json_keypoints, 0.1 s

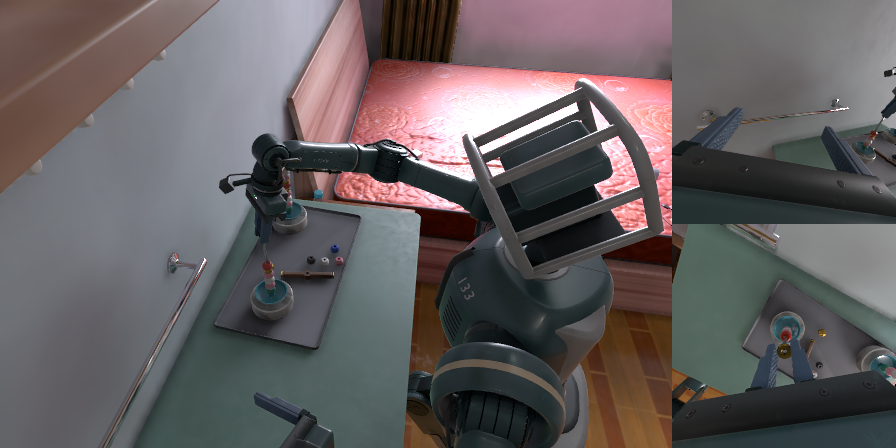R 573 -66 1038, 13 16 -98, 77 -64 -1, 19. L 367 394 1157, 98 -16 -14, -19 -97 -16, 110. Base. Camera 151 594 1769, 26 -69 -68, -94 -34 0
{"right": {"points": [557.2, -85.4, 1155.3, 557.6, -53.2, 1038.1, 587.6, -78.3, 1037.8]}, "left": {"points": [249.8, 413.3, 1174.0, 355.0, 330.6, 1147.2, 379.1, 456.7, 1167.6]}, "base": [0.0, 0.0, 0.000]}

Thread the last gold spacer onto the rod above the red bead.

{"right": {"points": [557.2, -85.4, 1150.3, 564.9, -59.3, 1033.0, 580.3, -72.2, 1032.9]}}
